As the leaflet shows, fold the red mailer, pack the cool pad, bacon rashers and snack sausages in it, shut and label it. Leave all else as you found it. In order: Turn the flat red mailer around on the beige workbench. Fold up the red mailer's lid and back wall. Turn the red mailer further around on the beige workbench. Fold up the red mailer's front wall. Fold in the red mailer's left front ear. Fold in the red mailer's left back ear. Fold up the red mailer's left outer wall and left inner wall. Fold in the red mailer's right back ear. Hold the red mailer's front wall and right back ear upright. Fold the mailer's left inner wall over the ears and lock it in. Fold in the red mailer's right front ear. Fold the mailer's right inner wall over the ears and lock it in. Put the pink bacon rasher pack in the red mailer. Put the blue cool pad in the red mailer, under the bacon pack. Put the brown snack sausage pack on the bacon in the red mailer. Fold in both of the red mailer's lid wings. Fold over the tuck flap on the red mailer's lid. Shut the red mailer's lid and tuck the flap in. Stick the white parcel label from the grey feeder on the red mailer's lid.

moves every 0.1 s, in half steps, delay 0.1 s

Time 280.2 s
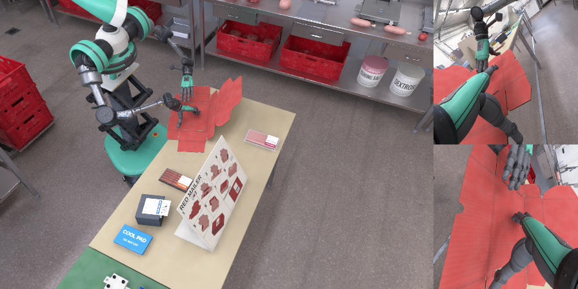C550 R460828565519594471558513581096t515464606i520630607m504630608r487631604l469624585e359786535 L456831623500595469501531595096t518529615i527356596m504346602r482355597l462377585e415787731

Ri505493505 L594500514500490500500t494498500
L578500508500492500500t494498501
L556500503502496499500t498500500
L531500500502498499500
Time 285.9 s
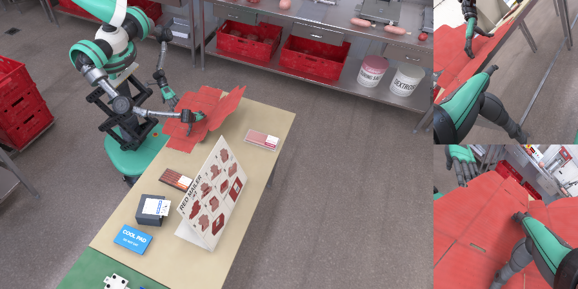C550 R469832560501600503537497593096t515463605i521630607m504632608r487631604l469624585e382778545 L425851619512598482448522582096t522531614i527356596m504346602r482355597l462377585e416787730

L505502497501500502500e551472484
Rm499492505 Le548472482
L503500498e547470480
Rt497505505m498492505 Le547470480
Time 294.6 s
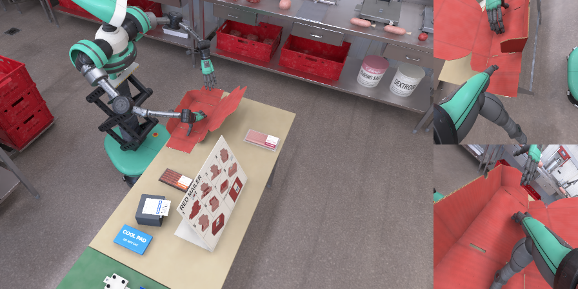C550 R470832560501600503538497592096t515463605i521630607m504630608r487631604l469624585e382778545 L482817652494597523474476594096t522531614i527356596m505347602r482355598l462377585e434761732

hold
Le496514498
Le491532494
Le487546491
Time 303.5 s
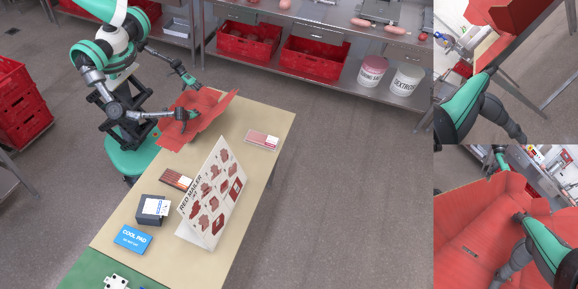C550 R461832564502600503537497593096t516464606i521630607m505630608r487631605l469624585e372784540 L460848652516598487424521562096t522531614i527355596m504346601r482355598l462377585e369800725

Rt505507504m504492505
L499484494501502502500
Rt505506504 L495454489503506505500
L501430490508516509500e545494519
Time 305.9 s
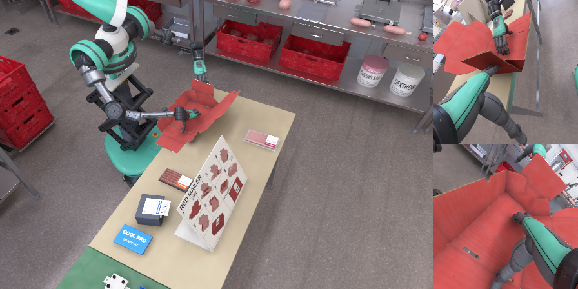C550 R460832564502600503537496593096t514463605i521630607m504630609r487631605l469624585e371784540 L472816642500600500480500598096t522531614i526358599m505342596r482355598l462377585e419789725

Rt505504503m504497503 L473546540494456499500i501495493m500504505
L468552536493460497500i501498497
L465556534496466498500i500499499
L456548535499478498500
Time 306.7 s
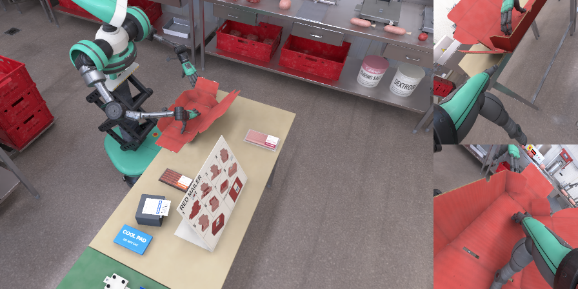C550 R460832564502600503537497593096t514463605i521630607m504630608r487631605l469624585e371784540 L455830657503600495446506584096t522531614i527355595m505347602r482355598l462377585e384788741

Rm504497503 L503502498501500502500i500501502
Rt505503503 Lt499497502i499505505m500504504r501504504l502500500
R484512493499502506500 L491474494501502502500t493477510i494529523m499552523r506541524l509503504
R475480478499506506500 L474432488501508502500i494533524r505544523l510508509e507490507
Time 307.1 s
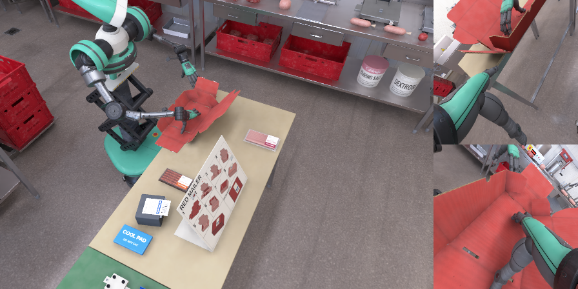C550 R460832564501600503538497593096t514463606i521630607m505631608r487631605l469624585e371784540 L455829657503600496446505584096t520525618i525365607m504359613r484365607l465377585e385788741

R461462453496512505500 L479398478503514501500i496530518m500538513
R450460432493520504500t500501500m499499500 L501388468503516501500t499493502i499517507l503507507
R440474420493526507500t497498499m497502498 L508400448501518502500t500496501m500504501l500509507
R439480413493526507500e429480455 L495422425501522502500m500504500l500510508
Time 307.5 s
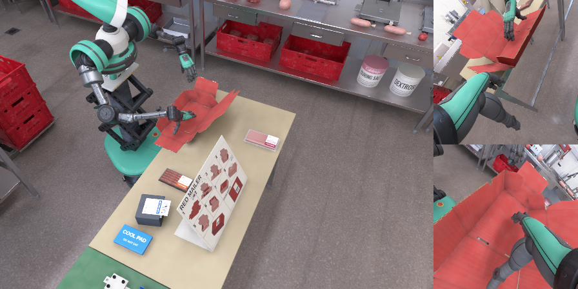C550 R450825551497600498549503587096t518465607i521629607m506628610r487631605l469624585e359783531 L453808651502600497456504590095t515508624i521398625m504398626r487399622l472387596e398784741

R442482416490526506500m498502498 L492444413502524503500t500504499m500499500l500511508e614494452
R445482419490524506500t499499499 L506456409503526501500t500490502i500508502m500504500l500510506e605518422
R448482421493526507500 L521462406501526502500t500497501i500502501m500501500l500502501e595528400
R451478415491530508500 L532460400501526502500t500485503i500507502m500504500l500502501e591520386
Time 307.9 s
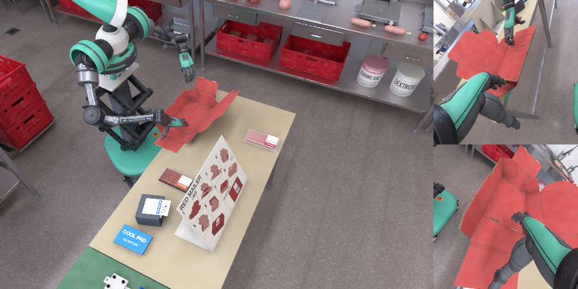C550 R438821534492599493564510576096t516464606i521629607m504630608r487631605l469624585e346778524 L454798633501600499472501596085t515502626i521403627m504401626r487400622l472399604e421786727

R457472409490536511500 L537464394501528502500t501479501i500510501m500505500l500501501
R458470406490540514500 L537476389500534500500t501477501i500512501m500506500
R466474420490536511500 L536494388498538501500t501485500i500507500m500504500
R480486453494522506500 L536514388497544499500t499521497i500489497m500495499
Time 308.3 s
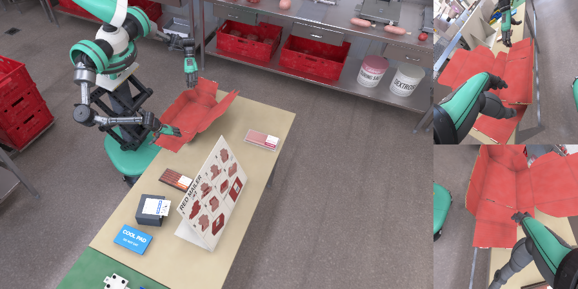C550 R430815515483598490581520556096t515463606i521629607m504630608r487631605l469624585e339772520 L462793611499600501495499600055t516480627i521414628m504407626r487400622l472400605e436786702

L535530391497548499500i500487498
L533544394497548499500m500495500
L526554410496540498500
L514568439496524498500
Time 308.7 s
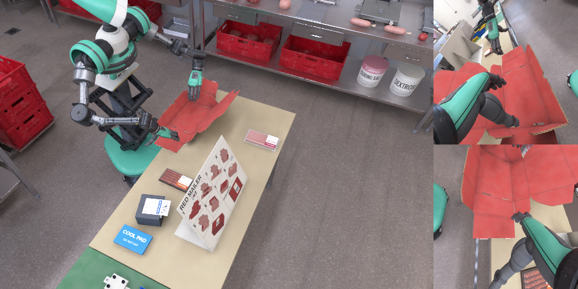C550 R429815513481598489582521553096t515463606i521629607m504630608r487631605l469624585e338771519 L468801589499600501528499596089t515505625i521401626m504401625r487400622l472400605e441782680

L504578469497510499500
L500586488
L496586493499500498500
L496586493
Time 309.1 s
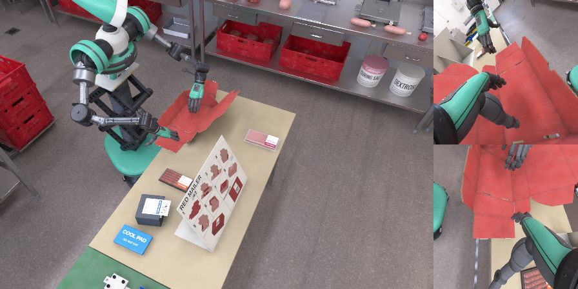C550 R429815514481598489582521553096t515463606i521629607m504630608r487631605l469624585e338771519 L469817585499600501532500595089t515505624i521401626m504401626r487400622l472400605e438785677

L497572495
L496542498
hold
hold
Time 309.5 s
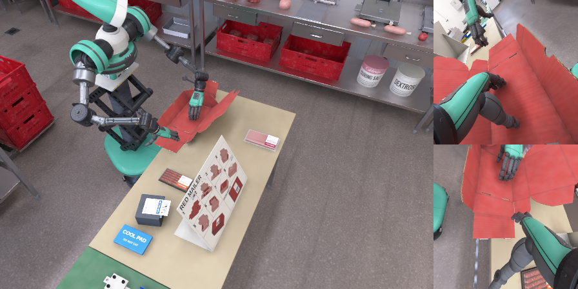C550 R429815513482598489582521553096t515463606i521629607m504630608r487631605l469624585e338771519 L468827584500600500532500595089t515505624i521401626m504401625r487400622l472400605e436788676

hold
L500506500
L500520500
L501532502m500499500
L499534503
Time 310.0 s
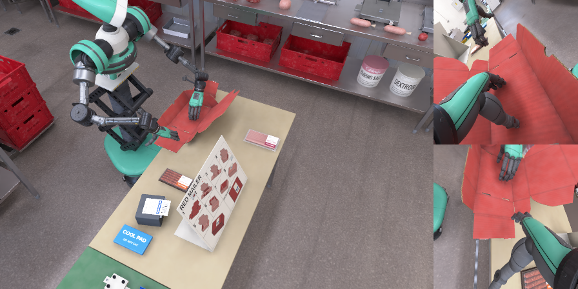C550 R429815514482598489582521553096t515463606i521629607m504630608r487631605l469624585e338771519 L468827583500600498532501595089t515506624i521401626m504402625r487400622l472400605e436788676

L500536504
Lm500496502
Lt501498501m500495502
Lt501497501
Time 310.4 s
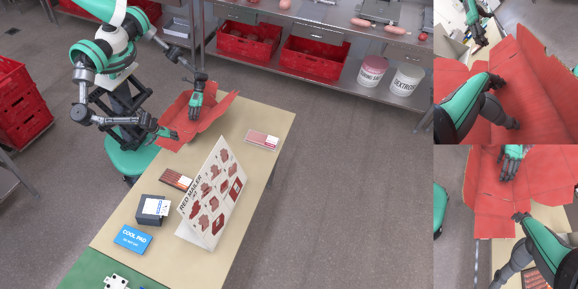C550 R428815514482598489582521553096t515463606i521629607m504630608r487631605l469624585e338771519 L468827583501600498532501595090t515508624i521401626m504403624r487400622l472400605e435788676

Lm499494502
Rt504502505i504503499m500495507r497499503l492501498 Lt501497501i501499500m499493502
Rt506503506i505508494m500496506r496501502 L501540506t501496501i501499499
Rt506503506i504508494m500498505r497502501l493501498 Lm499492502
Rt503503504i502508494m500503501r498504498l497502497
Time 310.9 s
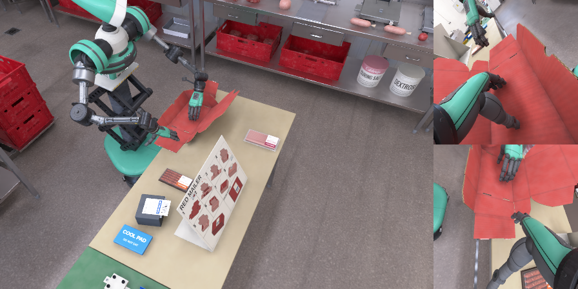C550 R428815514482598489582521553096t520466611i525635604m504627614r484632606l463623586e338771519 L468827583501600498532502595090t515507624i521401625m505403625r487400622l472400605e435789676

Ri501505496m500505500r499505497 Lm499491501
Ri501504496m500505499r499505497
Ri501503497m500506499r500504497 Lt501496501i499501501m498490501
Rt499494496m500506498r500504497 Lt501495501
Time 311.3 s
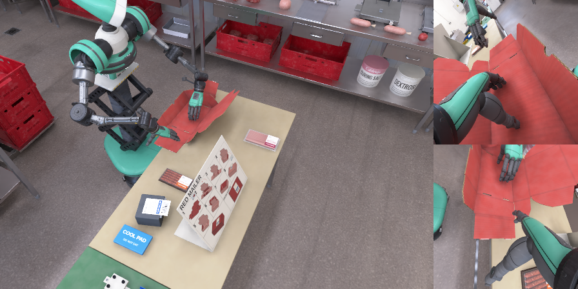C550 R428815514482598489582521553096t523474618i527642598m504633614r483638603l461624584e338771519 L468827583501600498532502595090t515507624i522400625m505403625r487400622l472400605e436789676

Rm500506498r500504497 Lm498489501
Rm500506497
Rm500505497r500503498 Lm498489501
Rm500505497r500503498 Lm498488501
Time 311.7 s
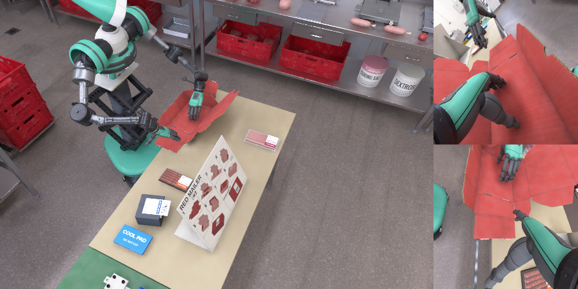C550 R428814514482598489582521553096t522468614i527644597m504641611r483642600l461624584e338771519 L468827583501600498533502595089t515506624i521401626m504402625r487400622l472400605e436789676

Rm500504498
Rm500504498r500501499
Rm500504498 Lm498488500
R507504496m500504497 Lm497487500
R509506492m500504497 Lt501495500
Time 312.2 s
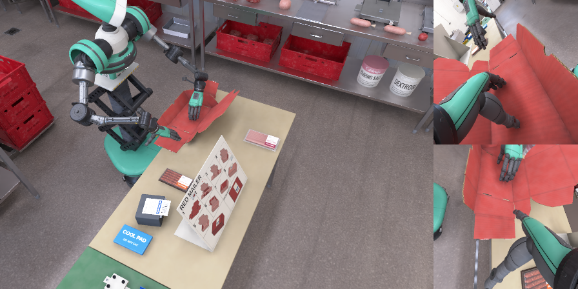C550 R428814514482598489582521553096t522468614i527644597m504649606r483645598l461625584e338771519 L468827583501600498533502595089t515506625i521401626m504402625r487400622l472400605e436789676

Rm500504496
Rm500504497 Lm497487500
R505504497 Lm497487500
hold
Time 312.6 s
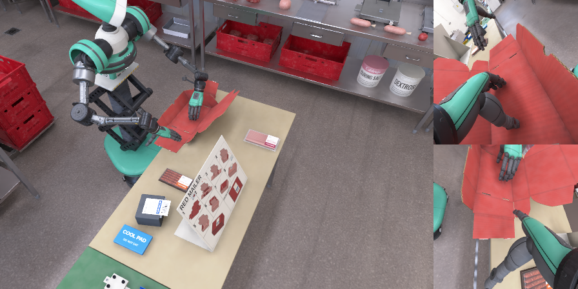C550 R429815513482598489582521553096t522468614i527644597m504654602r483645597l461625584e339771519 L468827584501600498533502594089t515506624i521401626m504401625r487400622l472400605e436789676

R503506489 Lm497486500
R496514460498504504500 Lt501496502
R505524436497508507500
R561536438497508507500
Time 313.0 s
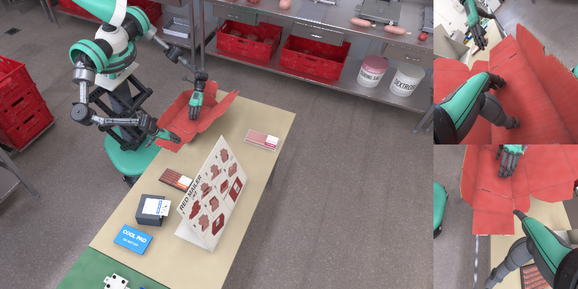C550 R428817507480597489583523550096t522468614i527644597m504654602r483645597l461625584e340771519 L468827583501600498533502595092t515506624i521401626m503396625r487400622l472400605e436789676

R615542473 Li500499500m500493500
R633540546495500508500 Lt501490501i500503500m501500500
R605532592491498513500 Lt501482502i500508501m501504500
R543516565 Lt500473502i500512502m500506501
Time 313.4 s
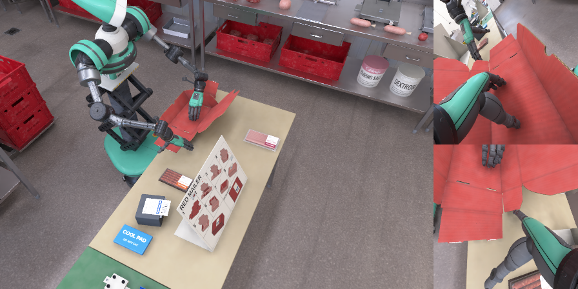C550 R448824510473595487583530547096t522468614i518637603m504654602r483645597l461625584e364773527 L468827583501600498532501595092t517508624i520403626m504398624r487400622l472400605e436789676

R489500528497496502500i514508490 Lt499475502i500509501
R458478517499494503500i514511488 Lt498483502i501503500
R451458531499496506500i514512486 Lt499488502i501500500m501500500
R450456564496506509500i514510486e446494477 Lt499492501i501499500m501499500
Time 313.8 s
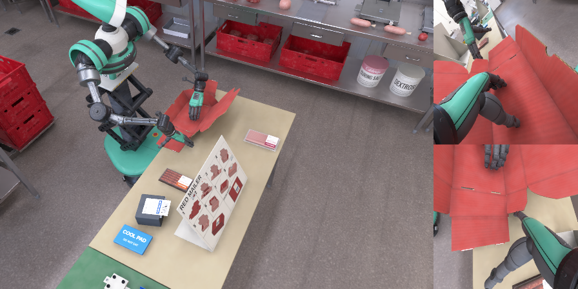C550 R442819515471595485583532546096t522468614i525643596m504654602r483645597l461625584e356774524 L468827583501600498532501595085t516505625i520407626m503402625r487400622l472400605e436788676

R454466592494520513500i514507489e456496483 Lt499494501i501497500
R472472610493534516500i511501497 Lt499496501m501498501
R495476612496542517500i502495507 Lt499498501i501497500
R519486606500542514500i492494510 Li501496499
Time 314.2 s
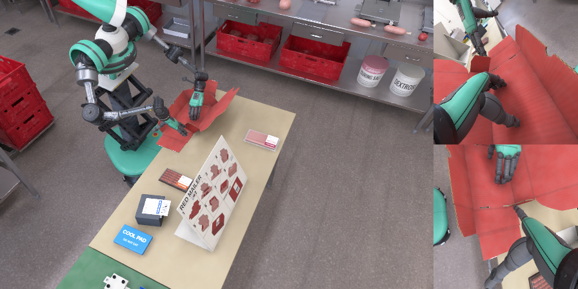C550 R435812536460591489588541525096t522468614i537648589m504654602r483645597l461625584e352774523 L468827583501600499532501595085t516504625i520406626m503401625r487400622l472400605e436788676

R533502595500540512500i485490514 Lt499499500m501498500
R545518583500534507500i486488513 Lt499496500i501497499m501499500
R549530571499530503500i486492507 Lt500493501i500501501
R546528551500524500500i493502496 Lt500494501i500501501
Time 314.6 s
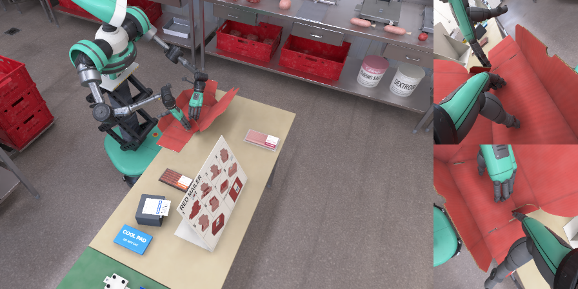C550 R442814554454589500589546502096t522468614i520635606m503653602r483645597l461625584e363778530 L468827583501600499532501595088t515506625i521403626m503402624r487400622l472400605e436789676

R539522532500518500500i503507493m502502496 Lt500495501m501497501
R525514513500510500500i509507493m503505492 Lt500497500i500500499
Ri509504496m504505492
Lt500498500m501497501
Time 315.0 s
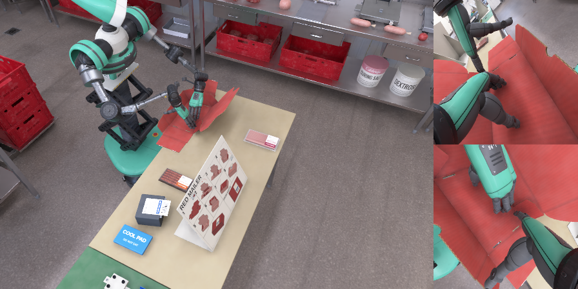C550 R446817558454589503589546494096t522468614i525643597m506656598r483645597l461625584e368780534 L468827583501600499532501595089t515506624i521402625m503402624r487400622l472400605e436788676

R497500492502496499500m501500500 Li500499500
R477488472503488501500m498496507 Lm501498502
R457478447500476500500m495495507 Lt500498501
R449478423501468497500m493495507 Lm501498501
